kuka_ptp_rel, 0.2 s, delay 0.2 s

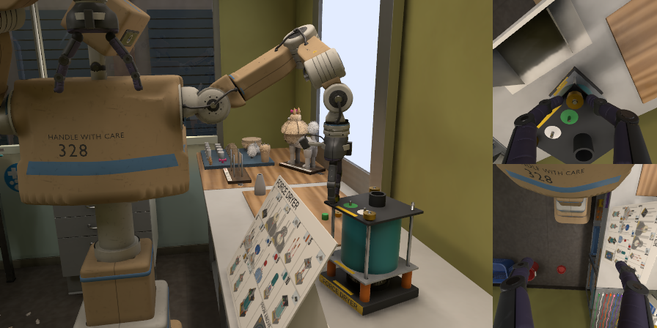R joints 152 -18 -127 46 48 108 -169, 281 46 523, 0 0 -100, 0 100 0, 126, tips 0 -74 146, 0 74 147. L joints 10 122 -19 113 -69 25 80, 233 554 241, 0 0 -100, -87 50 0, 35, tips 0 26 146, 0 -26 147. Torso joints 530. Base. Camera 1141 190 576, -95 16 -26, 17 99 -2

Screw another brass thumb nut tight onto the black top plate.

L: PTP_REL {A1 0.60, A2 -0.80, A3 0.22, A4 -0.11, A5 -1.04, A6 -0.45, A7 7.95}
L: GRIP(8.7)
L: SET_thumb({thumb_x 0.0, thumb_y -4.0, thumb_z 0.0})
L: SET_index({index_x 0.0, index_y 3.6, index_z 0.0})
